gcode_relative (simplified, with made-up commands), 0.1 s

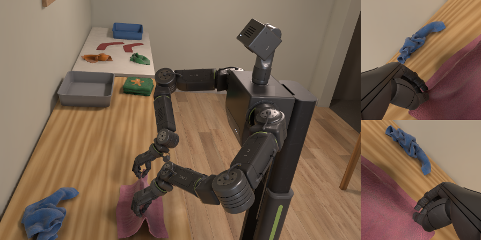R 474 -10 94, 0 0 -100, 100 -3 0, 1, tips 15 35 102, 18 49 105, 3 48 104, -10 45 102, -23 47 92. L 480 199 94, 0 0 -100, -100 3 0, 1, tips 14 -35 103, 19 -49 105, 4 -48 104, -11 -44 102, -23 -45 92. Base. Camera 551 1151 964, -16 -88 -46, -99 13 10

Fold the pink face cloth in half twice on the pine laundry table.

T1 G91 G1 X-0.6 Y0.2 Z14.4 A0.0 B0.0 C0.0 S0.0
T2 G91 G1 X-0.3 Y-0.2 Z13.4 A0.0 B0.0 C0.0 S0.0
